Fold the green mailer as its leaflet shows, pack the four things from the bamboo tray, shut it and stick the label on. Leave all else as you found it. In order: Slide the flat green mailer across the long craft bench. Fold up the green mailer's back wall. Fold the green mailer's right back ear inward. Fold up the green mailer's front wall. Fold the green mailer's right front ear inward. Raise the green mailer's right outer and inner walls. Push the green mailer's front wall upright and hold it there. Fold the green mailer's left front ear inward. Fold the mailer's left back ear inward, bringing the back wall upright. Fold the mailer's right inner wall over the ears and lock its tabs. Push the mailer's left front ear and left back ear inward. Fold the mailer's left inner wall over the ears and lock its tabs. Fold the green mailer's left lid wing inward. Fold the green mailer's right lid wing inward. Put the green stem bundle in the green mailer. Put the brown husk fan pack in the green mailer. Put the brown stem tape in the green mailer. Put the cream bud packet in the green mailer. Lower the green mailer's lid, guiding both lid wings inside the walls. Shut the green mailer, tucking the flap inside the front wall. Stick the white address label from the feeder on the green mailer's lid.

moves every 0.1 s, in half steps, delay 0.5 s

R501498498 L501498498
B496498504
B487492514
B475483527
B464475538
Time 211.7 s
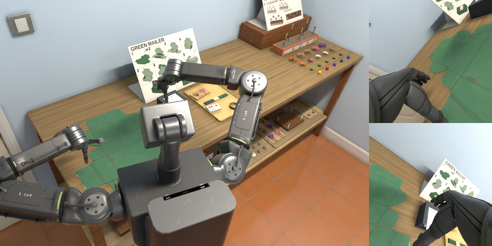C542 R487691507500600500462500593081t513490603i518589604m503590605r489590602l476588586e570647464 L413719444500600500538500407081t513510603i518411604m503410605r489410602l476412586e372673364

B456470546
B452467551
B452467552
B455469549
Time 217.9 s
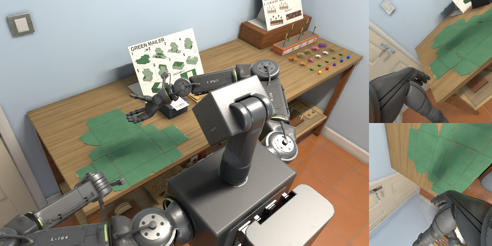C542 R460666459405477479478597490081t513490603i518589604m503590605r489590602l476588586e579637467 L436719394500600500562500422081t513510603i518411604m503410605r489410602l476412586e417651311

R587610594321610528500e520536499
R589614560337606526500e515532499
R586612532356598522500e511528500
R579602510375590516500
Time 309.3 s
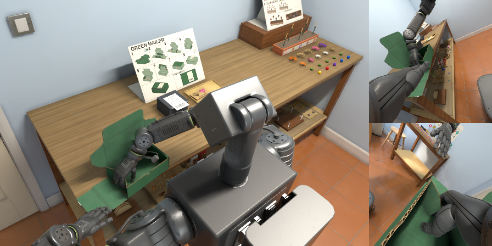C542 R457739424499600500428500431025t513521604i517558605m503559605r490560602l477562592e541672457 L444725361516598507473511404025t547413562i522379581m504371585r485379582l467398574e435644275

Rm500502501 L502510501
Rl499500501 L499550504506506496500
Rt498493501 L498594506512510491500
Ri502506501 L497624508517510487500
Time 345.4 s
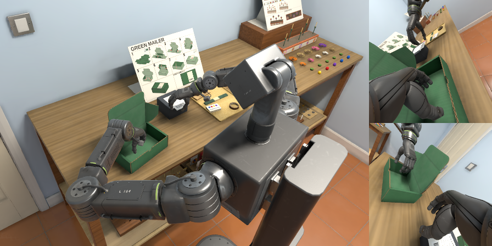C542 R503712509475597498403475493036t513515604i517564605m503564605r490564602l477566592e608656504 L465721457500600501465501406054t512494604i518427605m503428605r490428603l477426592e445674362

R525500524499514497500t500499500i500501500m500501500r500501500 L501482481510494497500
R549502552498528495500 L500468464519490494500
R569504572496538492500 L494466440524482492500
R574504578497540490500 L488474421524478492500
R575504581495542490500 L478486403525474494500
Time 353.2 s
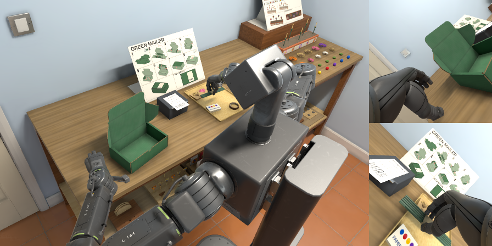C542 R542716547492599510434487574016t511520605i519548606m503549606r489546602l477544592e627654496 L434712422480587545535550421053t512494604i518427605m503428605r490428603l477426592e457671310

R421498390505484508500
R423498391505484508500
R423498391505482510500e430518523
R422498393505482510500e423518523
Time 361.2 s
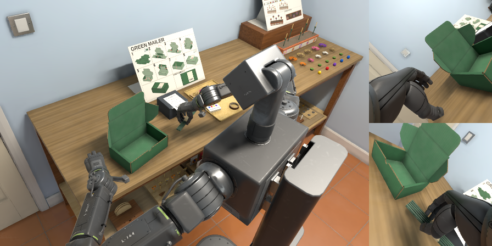C542 R510718496492600503406492534016t514519604i518548605m503546605r489544603l477544592e607656504 L434712422480587545535550421053t512494604i518427605m503428605r490428603l477426592e457671310

R485498501502504505500
R474498497505510510500
R464498482508516518500
R458498463513522524500
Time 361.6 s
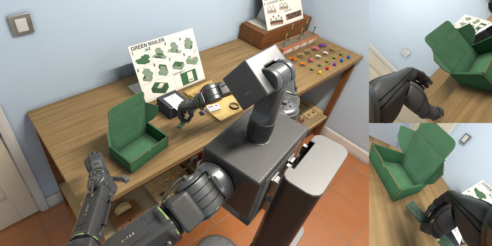C542 R511716497491600503407491535016t513519604i518548605m504546605r489544603l477544592e608656504 L434712422480587545535550421053t512494604i518427605m503428605r490428603l477426592e457671310

R451496448515524529500
R439494433512522526500e413542504
R426496417506516517500t497521494e383540500
R412500408504512508500e360534493
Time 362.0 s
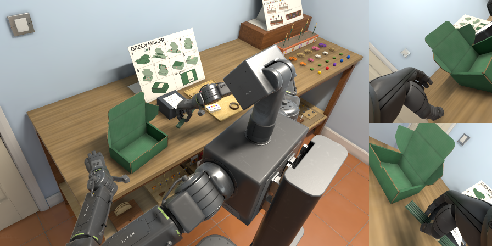C542 R508716497489599504408488537016t513519604i518547605m504546605r489545603l477544592e606656505 L434712421480587545535550421053t512494604i518427605m503428605r490428603l477426592e457671310

R404502407501508503500
R395504415
R389504425499502497500e358522457
R386506439497500497500e372512453
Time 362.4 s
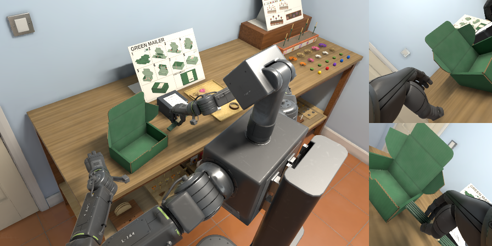C542 R498716488476596514417472548016t513518604i518547605m504546605r489545603l477544592e591664506 L434712421480587545535550421053t512494604i518427605m503428605r490428603l477426592e457671310

R393508450496500494500e388506450
R407518462e413510453
R431534475
R454560487501500503500
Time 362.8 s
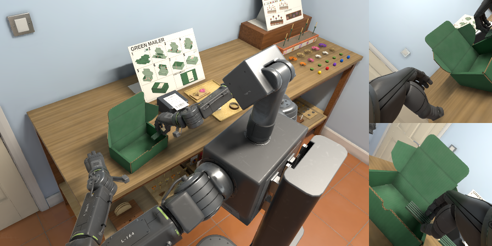C542 R483716475475595516420470551016t512518604i518547605m504546605r489545603l477544592e572669503 L434712421480587545536550421053t512494604i518427605m503428605r490428603l477426592e457671310

R474586497502500505500
R485590505
R489568513t497521494i499491496r501495497e497532484
R490542516501498503500e495516490
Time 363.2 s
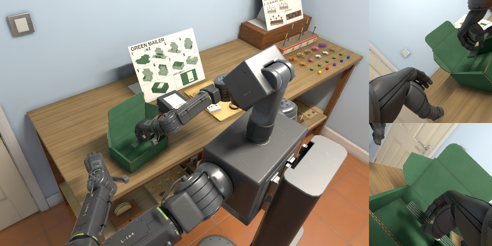C542 R463719465478596514419474553016t512518604i518547605m504546605r489545603l477544592e549672493 L434712421480587545536550421053t512494604i518427605m503428605r490428603l477426592e457671309

R487526517e495510492
R487522517e495508492
R487520517e493508491
R489516513t498511497i500496498m500496498r500498499e493506491
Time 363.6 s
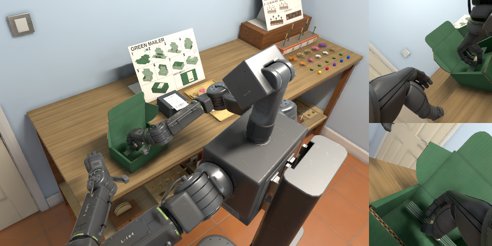C542 R457731464477596515420472553016t512518604i518547605m504546605r489545603l477544592e547678489 L434712421480587545535550421053t512494604i518427605m503428605r490428603l477426592e457671310

Rt500501500i500500501m500499500r500499500e496506494
Rt500499500i500501500m500501500r500501500l500501500
R500512506t500498501i500501500m500501500r500501500l500502500
Rt500497500i500502499m500502499r500502499l500503500
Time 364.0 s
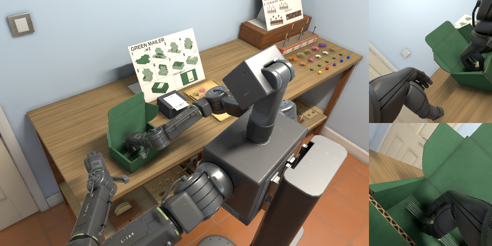C542 R454737466476596515419471552016t511518604i517547604m504546605r489545603l477544592e546681487 L434712421480587545535550421053t512494604i518427605m503428605r490428603l477426592e457671309

Rt500497500i500503499m500503499r500502499l500504500
Rt501494500i500509500m500511499r501508499l500510500
Rt502496501r501509500l500513500
Ri501506501r500510500l500508500
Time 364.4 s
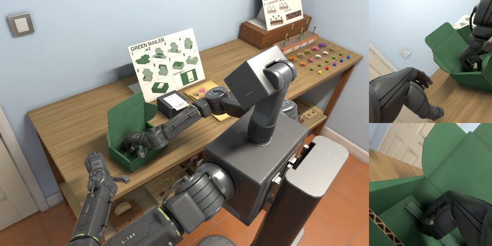C542 R453738467476596515419471552018t511517604i517548605m503548606r489547603l477544592e545681487 L434712421480587546535550421053t512494604i518427605m503428605r490428603l477426592e457671310

Ri501503501m500506501l500507500
Rt503496502m500505501
Rm500505501
R510500497t503495502
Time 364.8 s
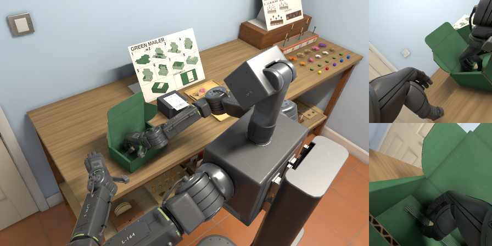C542 R453738467476596515419472552024t511516603i517553604m503552605r489550602l477550592e545681487 L434712421480587546535550421053t512494604i518427605m503428605r490428603l477426592e457671310

R523478485t503494501m500503500
R530452477t503492501m500501500
R530424475500500500500t501496500m500498500e509464522
R527416484499500497500t498503500e503456520
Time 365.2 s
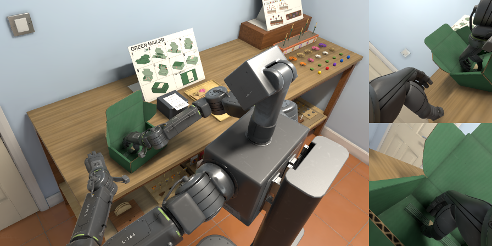C542 R453738467476596515419472552029t512517604i518559605m503559605r489560602l477561592e545681487 L434712421480587546535550421053t512494604i518427605m503428605r490428603l477426592e457671310

R522420491t498506499e503454520
R529432502t498506499
R541448511
R563462521
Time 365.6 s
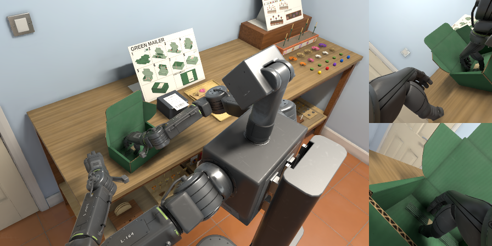C542 R455735466476596515419471552035t515513605i518559606m503562605r489560602l477561592e547680488 L433713422480587545536550421053t512494604i518427605m503428605r490428603l477426592e457671310

R584476531502500501500
R603486540503500503500e592486546
R614492544502500505500
R613494557501502503500t500495500i500506500m500506500r500506500l499506500
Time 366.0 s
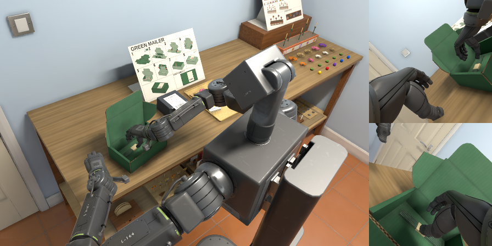C542 R460721464477596515419472552029t513518604i518559606m503560605r489560602l477561592e549672493 L434712421480587545535550421053t512494604i518427605m503428605r490428603l477426592e457671310

R605496575497504497500t500489500i500512500m500511500r500511500l499512500
R596498593495506492500t500484500i500516500m500516500r500514500l500513499e623468526
R590500603493508489500t500482500i500517500m500517500r500517500l501512497e621462519
R587498606493508489500l501508497e618462509
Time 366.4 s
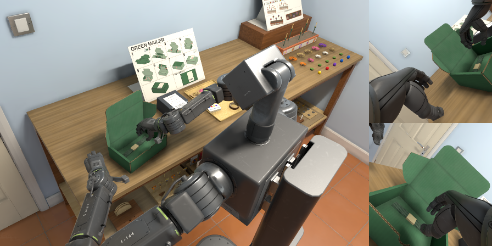C542 R474717469475596516420471552029t512519604i518559606m503560605r489560602l477561592e564670500 L434712421480587546535550421053t512494604i518427605m503428605r490428603l477426592e457671309

R583498609493510491500l500506498e613464501
R576498613493510491500
R567500618493508491500l499502499
R557498623495508492500
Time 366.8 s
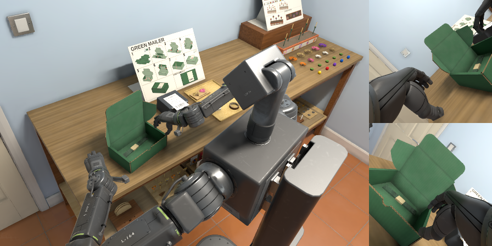C542 R489716480476596515420472553049t512509604i518571606m503570606r489570602l477573592e580667505 L434712421480587545535550421053t512494604i518427605m503428605r490428603l477426592e457671309

R552498626494508493500
R549498627494508493500
R549498629494506493500
R547498628496506492500e511482498
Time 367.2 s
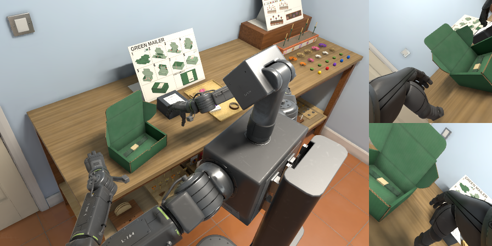C542 R505716501483598511422480559073t512496604i518582606m503582606r489582602l477582589e603660505 L434712421480587545535550421053t512494604i518427605m503428605r490428603l477426592e457671310

R547498628496508492500
R547496628496508492500
R548498626496508494500
R548498626494508493500
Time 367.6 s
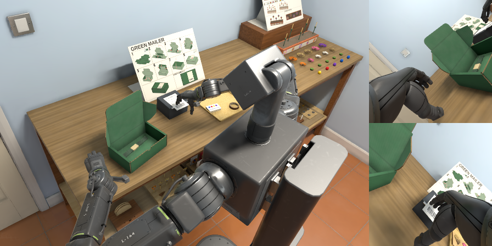C542 R513716520488599508423485563073t512496604i518582606m503582606r489583602l477580590e610657503 L434712422480587545535550421053t512494604i518427605m503428605r490428603l477426592e457671310

R548498626495508492500
R548498626496506492500
R548498626496506492500
R539500604498506495500
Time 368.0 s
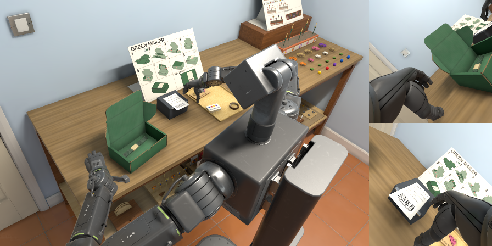C542 R521716542493600505425491566073t512496604i518582606m503582606r489583602l477580590e611655503 L434712422480587545535550421053t512494604i518427605m503428605r490428603l477426592e457671310

R524498562
R511500523501502498500
hold
hold
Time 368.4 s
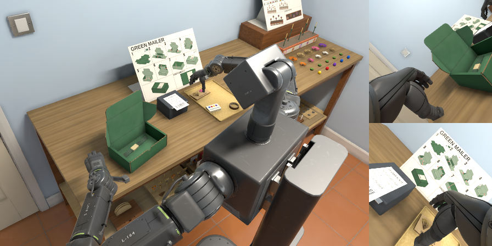C542 R529716564497600501428497569073t512496604i518582606m503582606r489583602l477580590e606655505 L434712422480587545535550421053t512494604i518427605m503428605r490428603l477426592e457671310

hold
hold
hold
R501524498
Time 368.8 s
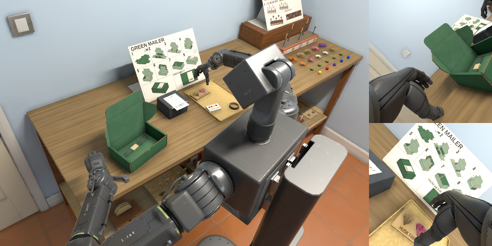C542 R534717577499600499430500571073t512496604i518582606m503582606r489583602l477580590e599657506 L434712422480587545535550421053t512494604i518427605m503428605r490428603l477426592e457671310

R501550498e480516501
R501570498
R503576499
R503576499
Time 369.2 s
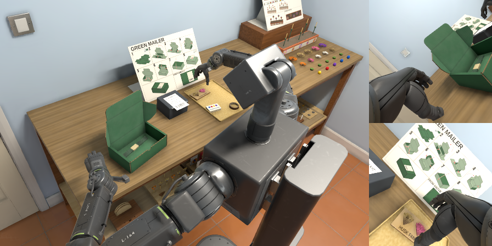C542 R534717577500600500430500571073t512496604i518582606m503582606r489583602l477580590e599657506 L434712422480587545535550421053t512494604i518427605m503428605r490428603l477426592e457671310

R503576499
R501564496502500501500
R503550497504500501500
R501530496
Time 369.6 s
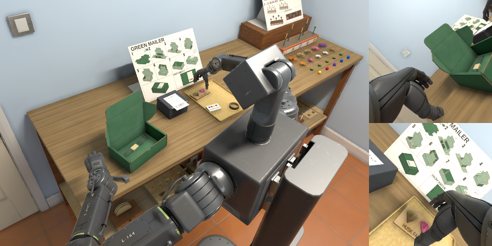C542 R534727577500600500429500571073t512496604i518582606m503582606r489583602l477580590e596661506 L434712422480587545535550421053t512494604i518427605m503428605r490428603l477426592e457671310

hold
hold
Rt500503500i500499499m500497500r500498500l500496502
Rt501509500i500493499m500491500r500492500l500491502
